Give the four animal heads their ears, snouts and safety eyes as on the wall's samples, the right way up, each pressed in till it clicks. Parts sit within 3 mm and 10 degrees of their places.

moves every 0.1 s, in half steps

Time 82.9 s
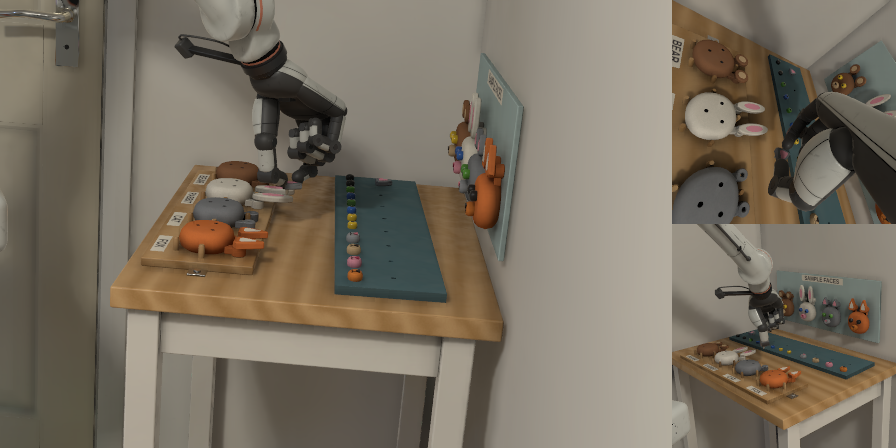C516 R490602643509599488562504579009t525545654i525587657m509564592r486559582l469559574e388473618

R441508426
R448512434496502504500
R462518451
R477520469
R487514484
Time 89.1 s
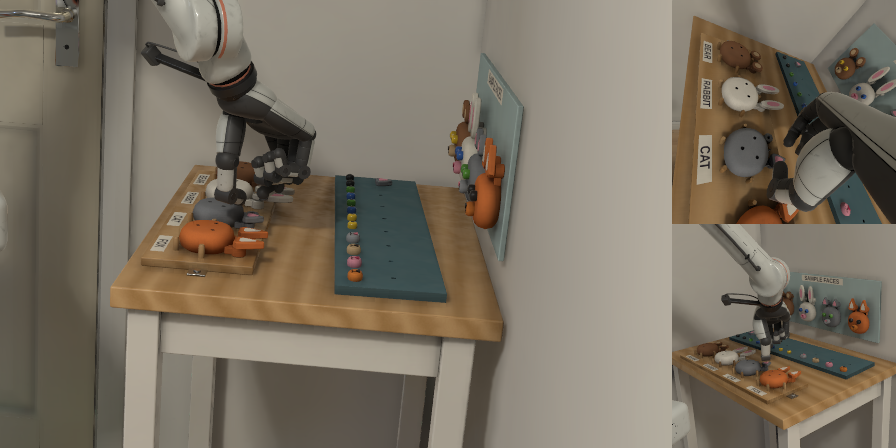C516 R479605630499600500562501578014t525541655i524592656m509562606r486557594l470555585e386472612

R498500490 B502503501
R493500482 B505505501
R493500478 B507507502
R493498474500502500500 B508509502
R491500474 B508509502
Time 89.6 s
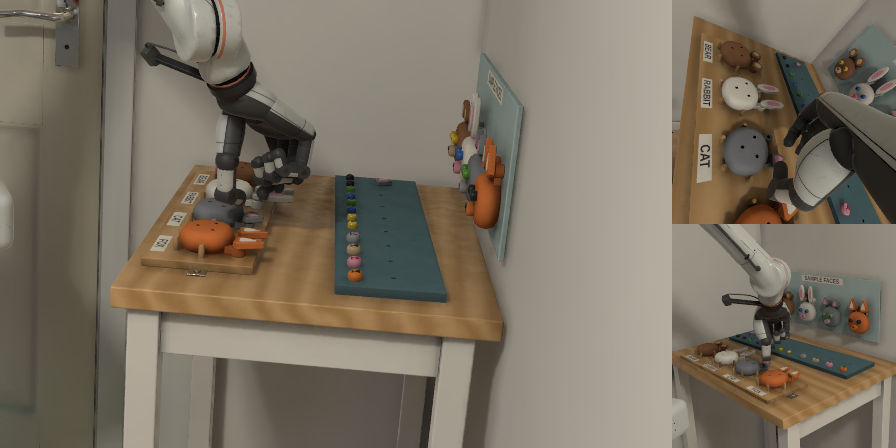C516 R479605630500600500562500578014t525541655i524592656m509562606r486557594l470555585e387472615

R491500476 B508508502
R493500482 B506506502
R496498490 B503504501
hold
hold
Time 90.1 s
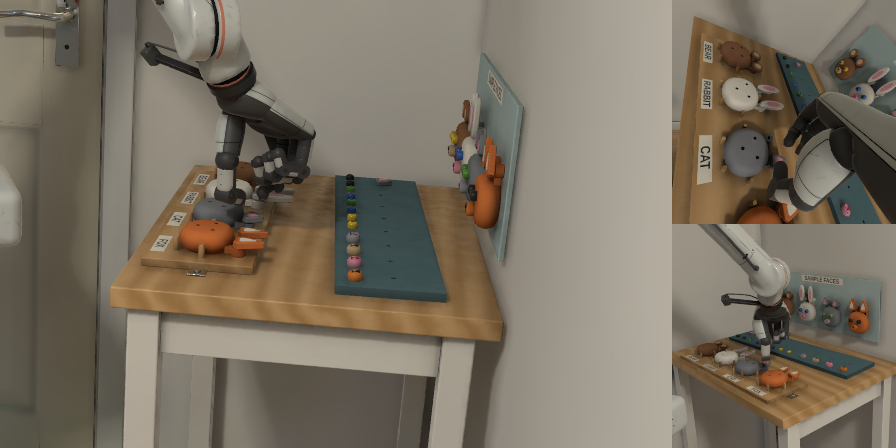C516 R479605630500600500562500578014t525541655i524592656m509562606r486557594l470555585e387472618

hold
R500500500
hold
hold
hold
R509492518500490500500
